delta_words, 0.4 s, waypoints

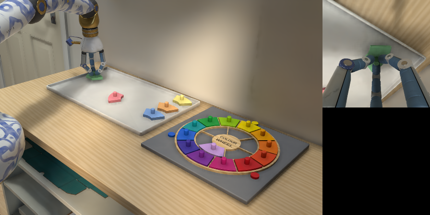R -254 505 1328, 2 100 4, 67 -5 74, 9, tips 0 -12 146, 12 6 146, -10 6 146. Base. Camera 543, 1 44 90, 100 -3 0

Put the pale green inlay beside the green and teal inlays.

R right 31 up 44 near 31 ccw 7 close 9t500508496i490495495m511494494 B500500500
